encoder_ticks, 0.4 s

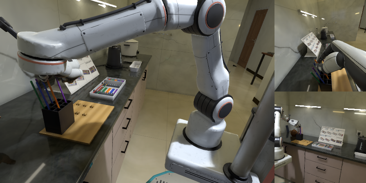R joints -47 23 87 -96 104 130, 655 263 1092, 72 -11 -69, 2 -99 17, 0, tips 22 54 176, 23 78 178, 9 63 93, -14 60 82, -31 58 75. Torso joints 440. Base. Camera 162 647 1309, 31 -85 -42, -92 -37 9
1517,2310,3038,960,3233,3525,0,22,54,176,23,78,178,9,63,93,-14,60,82,-31,58,75,440,0,0,2048

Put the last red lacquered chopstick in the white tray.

1517,2310,3043,963,3231,3529,0,22,52,176,23,79,178,9,64,91,-14,60,80,-31,59,73,440,0,0,2048
